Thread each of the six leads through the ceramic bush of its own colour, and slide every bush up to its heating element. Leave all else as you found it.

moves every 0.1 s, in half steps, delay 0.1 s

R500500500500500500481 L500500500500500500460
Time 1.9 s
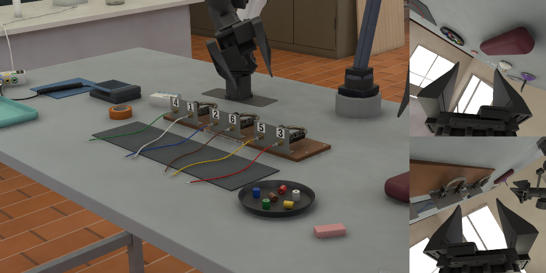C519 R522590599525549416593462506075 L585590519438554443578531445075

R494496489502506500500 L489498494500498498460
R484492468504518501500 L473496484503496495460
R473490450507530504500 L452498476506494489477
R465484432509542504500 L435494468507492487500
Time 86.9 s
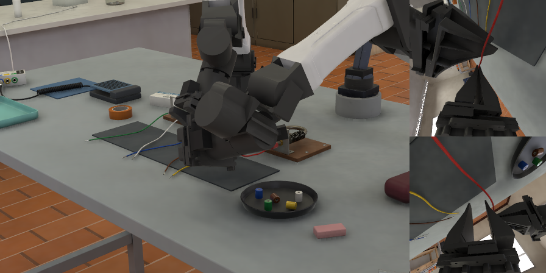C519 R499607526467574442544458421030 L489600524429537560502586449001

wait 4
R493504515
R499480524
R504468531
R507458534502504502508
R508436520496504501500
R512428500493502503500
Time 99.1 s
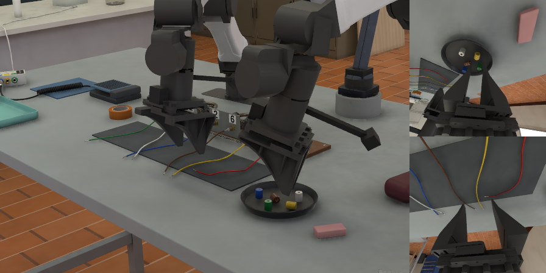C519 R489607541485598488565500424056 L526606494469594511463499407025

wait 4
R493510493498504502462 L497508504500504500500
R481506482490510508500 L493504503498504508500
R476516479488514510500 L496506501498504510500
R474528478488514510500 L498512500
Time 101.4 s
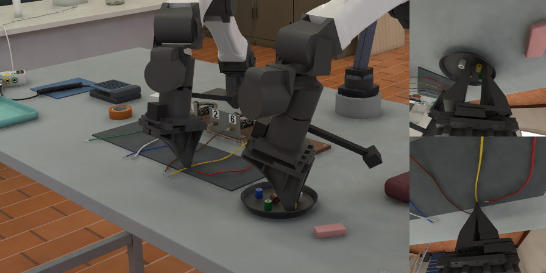C519 R487614539482597485561499421000 L527614494469594513463501407025

hold
L495498495497500504496
hold
hold
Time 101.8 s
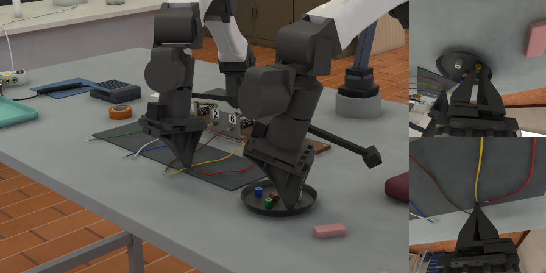C519 R487614539482597485561499421000 L527614494469594513463501407011

R498484498488506508500 L496452499503496507500
R507442493475506511500 L494414509510492510500
R515420497462508517500 L476404538524490511500
R518408500453510521500 L456408569538486514500
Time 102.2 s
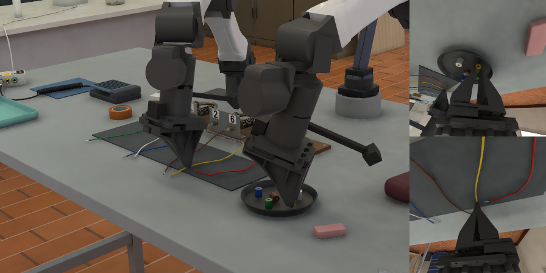C519 R488613541480597483560498420000 L526609495467593514464502407011

R522404490442510525500 L438422596550484514500
R522412482434510525500 L430442616558482514500
R517428477434512525500 L413456625562482517500
R512440480434514523500 L403462625563484521500
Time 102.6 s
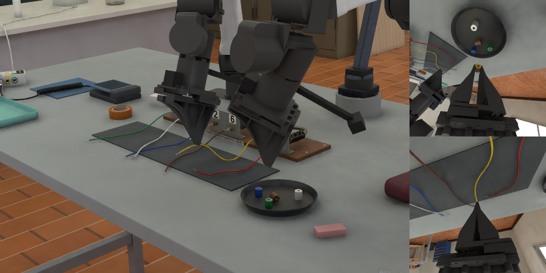C519 R493603545471589464559487420000 L516595504454585526469513406011

R510442480434514523500 L410448625563482523500
R514434482432514523500 L415430619560482526500
R516426481430514525500 L412420613558480528500
R518420481430514525500 L410418612557482530500
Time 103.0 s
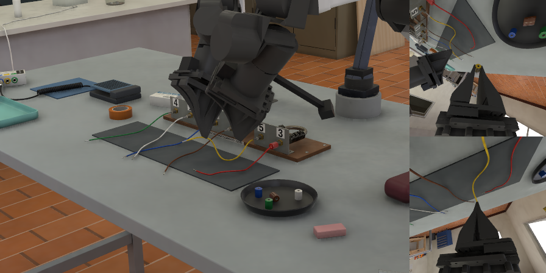C519 R497600548462576447558476422000 L505590520445572543474535410011

R518418483430516523500 L411410619557482530500
R517418487431516521500 L406396620556482534500
R516420493432516521500 L402384619554482537500
R513420498434516521500 L405380616553482539500
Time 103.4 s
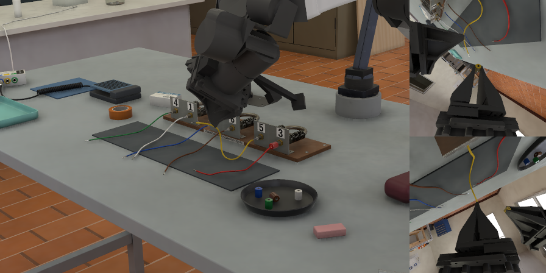C519 R501594549453557432559463428000 L494585536437556554479555419011

R511422498439514520500 L432398603546484536500
R506428499445514518500 L464422587538488532500
R499436496456512514500 L486438558
L491442533
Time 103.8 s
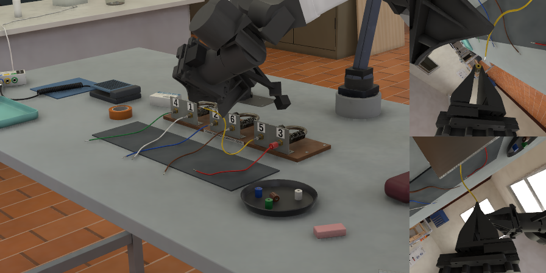C519 R504589550446538425560454434000 L489581550429540558480568429011

hold
hold
hold
hold
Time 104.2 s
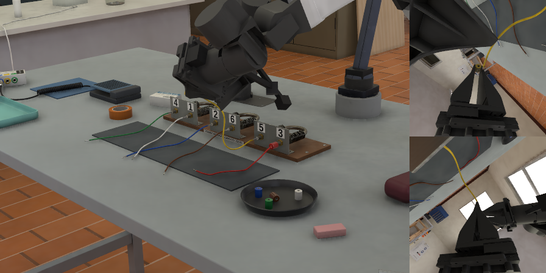C519 R503586549444532424559451436000 L487578550426535558478569431011

hold
hold
hold
hold
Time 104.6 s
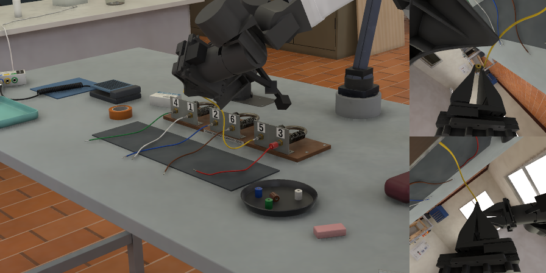C519 R503586549444532424559451436000 L487578550426534557478569431011

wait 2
R491482502493506505500 L490462500498496512500
R485480501495510505500 L476458487494490517500
R479478504494514507500 L467452481494486521500
R476476505494514507500 L464448478493484523500
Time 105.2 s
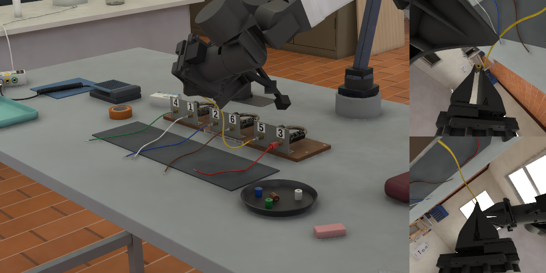C519 R502586549442531425558451435000 L486577550425533557478568430011

R481478504494512507500 L469452482
R485478501
hold
hold
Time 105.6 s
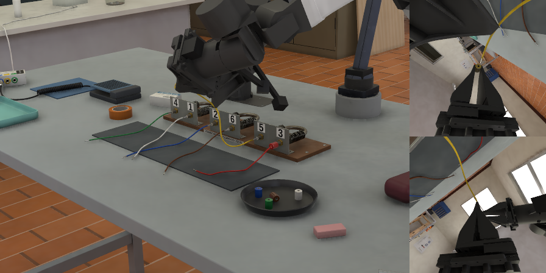C519 R500585550439530427556452433000 L482575548421530553477566428011

hold
L491470496
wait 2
R496484497492506498500
R495486497491508496500 L491470496500496510500
hold
L491472496
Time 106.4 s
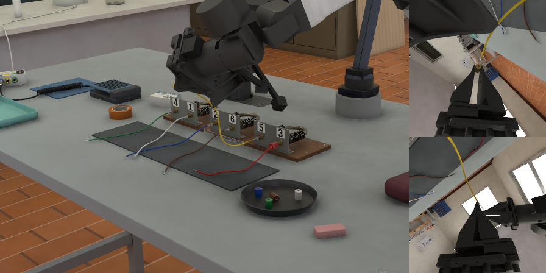C519 R500585550438530428555452432000 L482574547420529552478566428011

hold
hold
L494478499499498506500
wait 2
R506488489486504487500 L511494506498506500500
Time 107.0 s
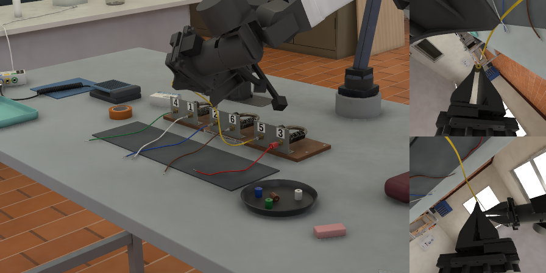C519 R500585550437530428554451432000 L482574547419528552477566428011

R515488485482502478500 L525506515499512494500
R516488483480502476500 L527508516499514494500
R515490485 L527508516
hold
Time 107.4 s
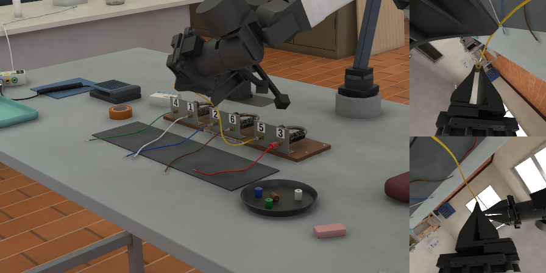C519 R501584549438530427549443434000 L483575548422530554476566429011

hold
hold
hold
hold
L511496508500504498500
